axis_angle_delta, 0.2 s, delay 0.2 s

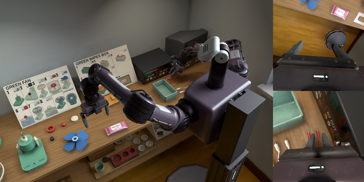R 630 -313 55, 35 38 -86, 87 -46 15, 26. L 361 469 354, 0 0 -100, 0 -100 0, 110. Base. Camera -415 776 1254, 60 -43 -67, -62 -78 -5

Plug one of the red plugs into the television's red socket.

right position: 0.7 0.6 -3.2; rotation: 0.58 -0.55 0.60 0.8
left position: 0.0 0.0 0.0; rotation: -0.96 0.29 -0.01 0.1
base: 0.0 0.0 0.0
